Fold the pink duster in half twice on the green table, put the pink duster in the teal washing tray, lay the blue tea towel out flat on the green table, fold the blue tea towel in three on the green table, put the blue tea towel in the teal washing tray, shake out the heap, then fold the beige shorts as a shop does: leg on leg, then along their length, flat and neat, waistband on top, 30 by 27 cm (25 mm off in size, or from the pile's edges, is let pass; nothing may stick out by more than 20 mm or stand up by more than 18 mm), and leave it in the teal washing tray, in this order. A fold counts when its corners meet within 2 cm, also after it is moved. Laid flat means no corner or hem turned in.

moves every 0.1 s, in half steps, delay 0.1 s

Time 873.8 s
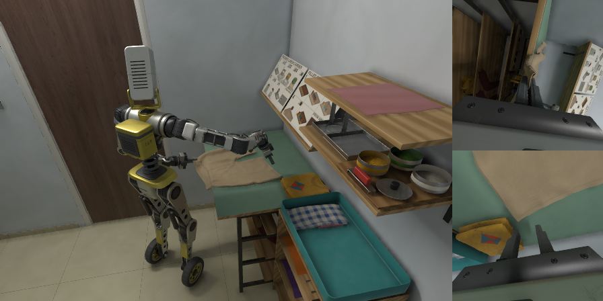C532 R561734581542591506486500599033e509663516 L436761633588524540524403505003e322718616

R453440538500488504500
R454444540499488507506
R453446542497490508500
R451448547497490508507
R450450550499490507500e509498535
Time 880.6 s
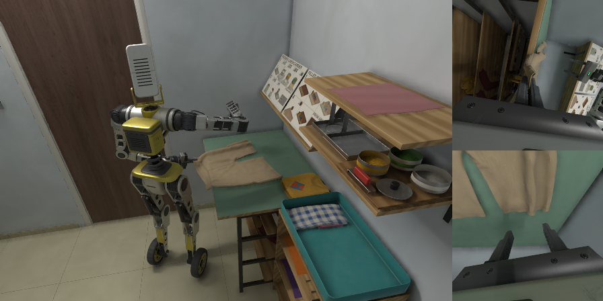C532 R521721665535591520451500587061e514669583 L436761633588524540525403505003e321721607

R502500499500502500500 L503500501500502500500 B499500506
R505500496 L504500500 B499500507
R508500492500502500500 L506500499500502500500 B499500508
R510500489500502500500 L507500497500502500500 B499500510
R512500488500504500500 L509500496500504500500 B498500512
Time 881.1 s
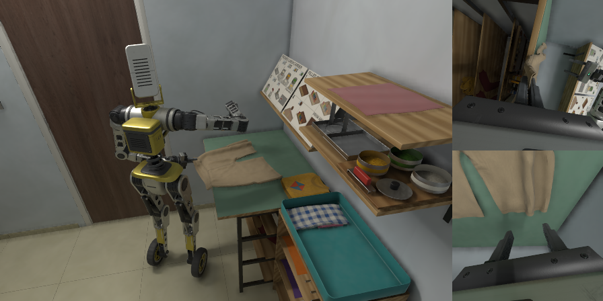C532 R520721667535591520450500587061e514669584 L436761633588524541525403505003e321721606

R516500487500504500500 L510500498500504500500 B498500513
R517500484500504500500 L513500499500504500500 B498500514
R520500480500504500500 L514500496500506500500 B498500515
R521502478500506500500 L515498495500506500500 B498500517
R523500477500506500500 L515498495500506500500 B497500518
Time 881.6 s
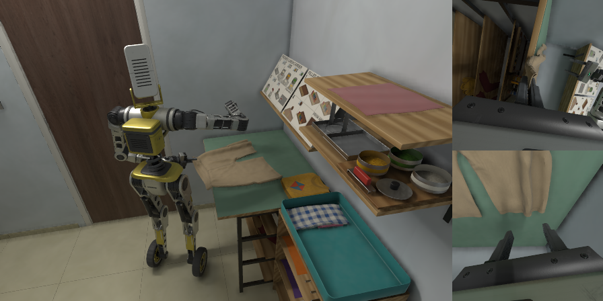C532 R519721668535591521449500586061e514668586 L435762634587525542525403505003e320721603

R525500476500506500500 L517500495500506500500 B497500519
R527500473500508500500 L519500494500508500500 B497500520
R529500472500508500500 L519500494500508500500 B497500521
R529500472500508500500 L519500494500508500500 B497500522
R532500469500508500500 L521500493500508500500 B497500522
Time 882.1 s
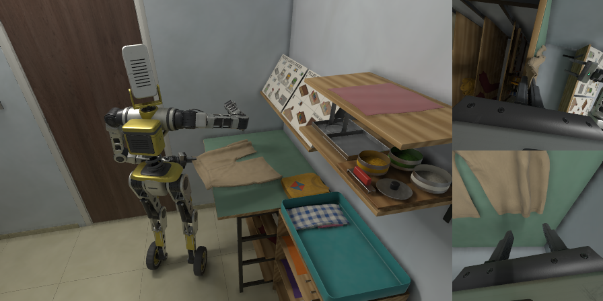C532 R518721670535591521448500586061e514667587 L434761634587525543525403506003e320722598

R533500466500508500500 L523500492500508500500 B497500523
R533500466500510500500 L525500491500508500500 B497500524
R533500466500510500500 L523500492500508500500 B497500524
R535500465500510500500 L523500492500510500500 B496500524
R536500463500510500500 L526500491500510500500 B496500524
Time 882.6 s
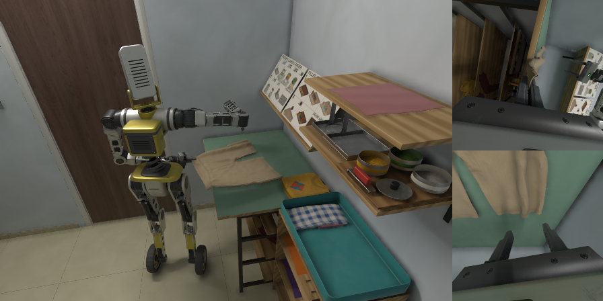C532 R517721670535591522448499585061e515664589 L434761635587525544525403506003e321722593

R536500463500508500500 L525500491500510500500 B497500524
R539500464498508501500 L525500491500510500500 B497500524
R537500464498510501500 L525500491500510500500 B497500524
R536500463500510500500 L525500491500510500500 B496499524
R536500463500510500500 L525498491500510500500 B496499523
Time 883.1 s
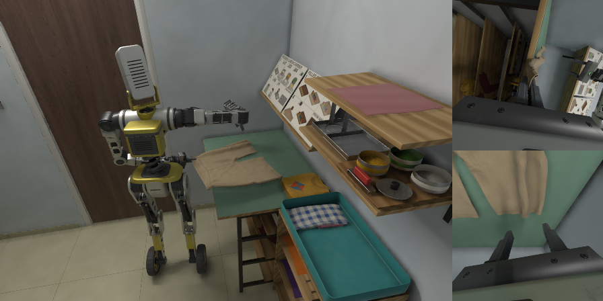C532 R517721671534592521448500585061e515660589 L434761635587525543525403506003e322721590

R536500463500510500500 L525500491500508500500 B497500523
R534500463500510500500 L522502490500508500500 B497500522
R532500464500508500500 L520500491500510500500 B497500521
R533500466500508500500 L522498490500510500500 B497500520
R533500466500508500500 L523498492500508500500 B498500520
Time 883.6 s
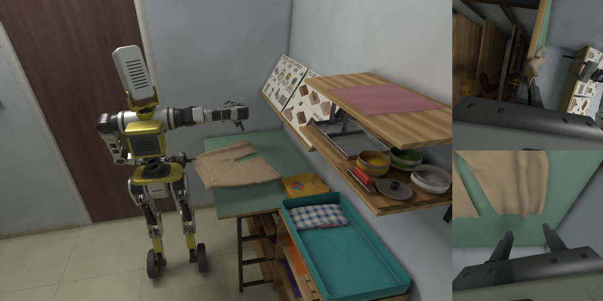C532 R517721670534591521448499585061e515654590 L434761634587525543525403505003e323720589

R530500469500508500500 L521500493500508500500 B498500519
R528500470500508500500 L520500491500508500500 B497500517
R528500470500508500500 L520500491500508500500 B497500516
R527500471500508500500 L518500492500506500500 B498500515
R525500476500506500500 L517500495500506500500 B498500514
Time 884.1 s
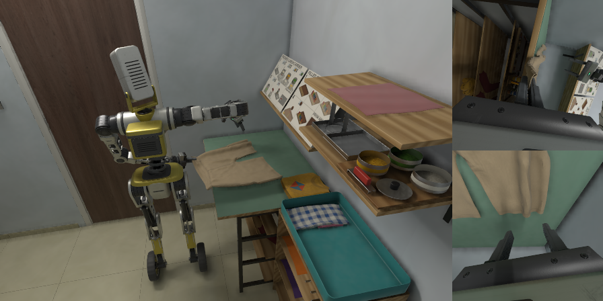C532 R518721669535591521449499586061e514648590 L435761634587524542525403505003e325717590

R523500477500506500500 L515500495500506500500 B498500512
R521500478500506500500 L515500494500506500500 B499500510
R519500479498506501500 L515500494500506500500 B499500509
R516502482 L511500495500504500500 B499500508
R515500485500504500500 L509500496500504500500 B499500506
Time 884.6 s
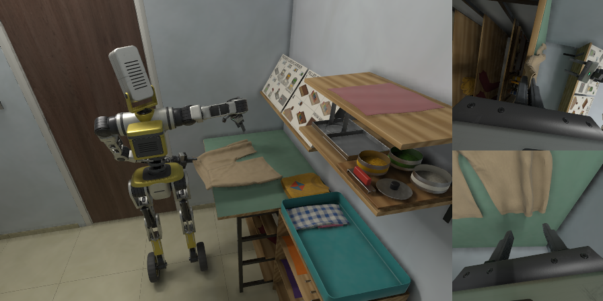C532 R519721667534592520450500587061e514644590 L435761634588524541525403505003e326715591

R511500486 L508500494 B499500504
R510500489500502500500 L507500497500502500500 B500500503
R508500492 L505500496
R507500495499502498500 L504500498500502500500
R505500496 L504500498
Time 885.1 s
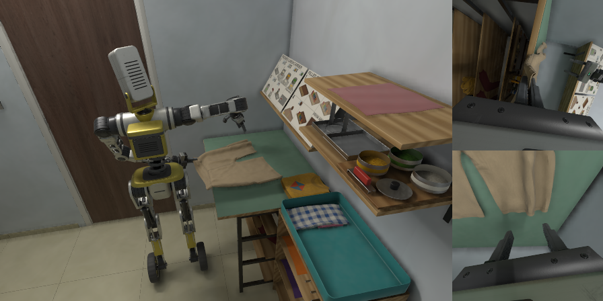C532 R521721666535592520451500587061e513642590 L436761633588525541525403505003e327714591

R504500494
hold
R500500500
hold
hold
hold
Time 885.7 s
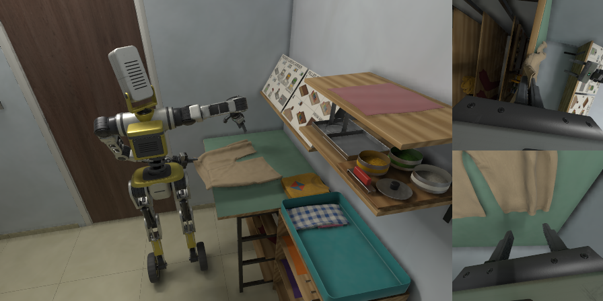C532 R521721665535591520451500587061e513642589 L437761633588525540525403505003e327714591

R500506511500502500500
R503514523501504497496
R505522533502506495500
R506528539502508495496
R504534544503508497500
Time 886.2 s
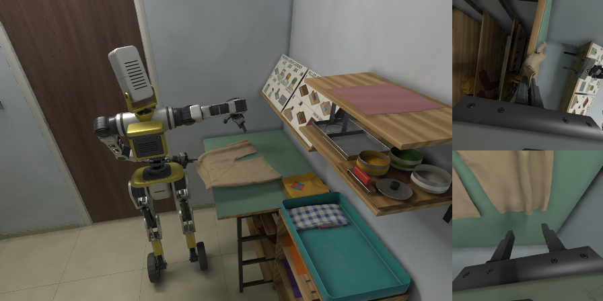C532 R522724671538590519454500589055e513645593 L437761633588525540525403505003e327714591

R504538544502510495500
R503542542504510494500
R501544539504510494495
R499548533502508495500
R498550529502504495500
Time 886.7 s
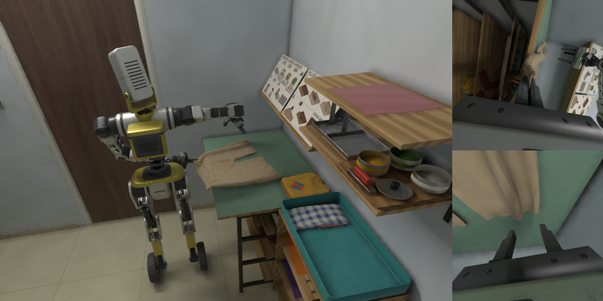C532 R523736682544588517463500593050e509658605 L437761633588525540525403505003e327714591

R497548523
R497542519
R497534512502500499500
R497524508502500499497
R500512504
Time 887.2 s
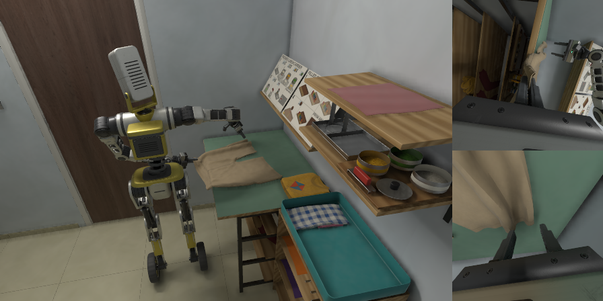C532 R522747687546587518464500593050e504667613 L437761633588525540525403505003e327714591

hold
R500500500
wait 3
R504508500
R507518501
R511530504
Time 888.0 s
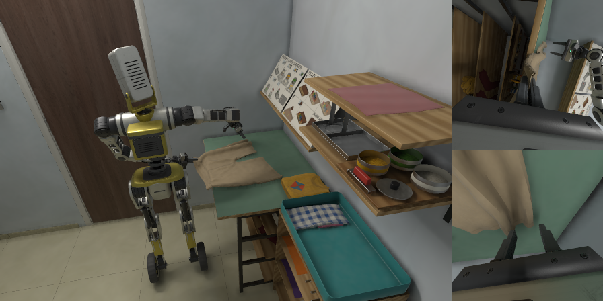C532 R523749687546587518464500593047e503669613 L437761633588525540525403505003e327714591

R511536506500500500497
R514540507
R515538504
R511530504
R506518504
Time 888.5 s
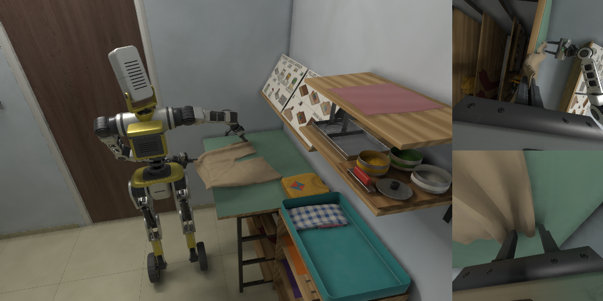C532 R526758689546587518464500593044e499674616 L437761633588525540525403505003e327714591

R503508501
hold
R500500500
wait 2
R500500500500500500492
R499500503
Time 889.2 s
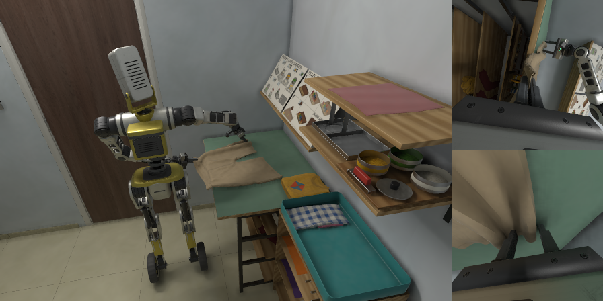C532 R527761689546587518464500593044e498676617 L437761633588525540525403505003e327714591

hold
hold
R500500500500500500492
R501500502
R499500503500500500490
